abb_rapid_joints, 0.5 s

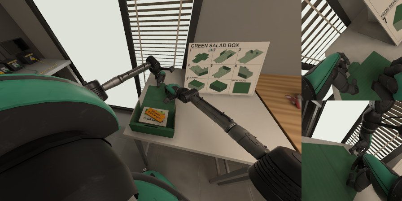R joints 68 -14 -85 48 58 -23 6, 517 310 870, 17 33 -93, 45 81 37, 3, tips 18 33 103, 19 58 107, 6 43 74, -10 40 66, -22 39 60. L joints 41 55 -33 85 45 -68 33, 572 405 881, -9 -3 -100, -96 -28 9, 31, tips 16 -15 108, 16 -79 108, 6 -43 74, -10 -40 66, -21 -39 60. Torso joints 278. Base. Head 41 42. Camera 98 54 1334, 49 49 -72, 66 -75 -6
T_ROB_R: MoveAbsJ [68.0,-14.2,-85.0,48.2,57.9,-22.5,6.1], vmax, fine, tool0;
T_ROB_R: g_MoveTo 2.7;
T_ROB_R: Set_thumb [18.0,33.2,103.0];
T_ROB_R: Set_index [18.6,58.4,107.4];
T_ROB_R: Set_middle [6.4,43.3,74.2];
T_ROB_R: Set_ring [-9.7,40.1,66.0];
T_ROB_R: Set_little [-21.6,39.1,59.9];
T_ROB_L: MoveAbsJ [41.3,55.0,-33.1,85.1,45.3,-68.0,32.8], vmax, fine, tool0;
T_ROB_L: g_MoveTo 31.2;
T_ROB_L: Set_thumb [15.9,-15.0,108.1];
T_ROB_L: Set_index [15.9,-79.2,108.3];
T_ROB_L: Set_middle [6.4,-43.4,74.2];
T_ROB_L: Set_ring [-9.9,-40.1,65.9];
T_ROB_L: Set_little [-21.2,-39.0,59.6];
Set_torso [278.2];
Set_base [0.0,0.0,0.0];
Set_head [41.4,42.4];

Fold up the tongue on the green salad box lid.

T_ROB_R: MoveAbsJ [66.9,-14.4,-85.5,46.6,58.4,-20.5,4.7], vmax, fine, tool0;
T_ROB_R: g_MoveTo 10.0;
T_ROB_R: Set_thumb [18.6,26.2,105.7];
T_ROB_R: Set_index [18.4,58.9,107.7];
T_ROB_R: Set_middle [6.3,43.4,73.7];
T_ROB_R: Set_ring [-9.8,40.5,65.6];
T_ROB_R: Set_little [-21.4,39.1,60.2];
T_ROB_L: MoveAbsJ [41.0,52.8,-33.9,80.9,43.8,-65.1,31.9], vmax, fine, tool0;
T_ROB_L: g_MoveTo 31.5;
T_ROB_L: Set_thumb [15.9,-15.2,107.7];
T_ROB_L: Set_middle [6.5,-43.4,74.3];
T_ROB_L: Set_ring [-10.0,-40.5,65.2];
T_ROB_L: Set_little [-20.8,-39.3,59.0];
Set_base [-0.1,0.1,0.0];
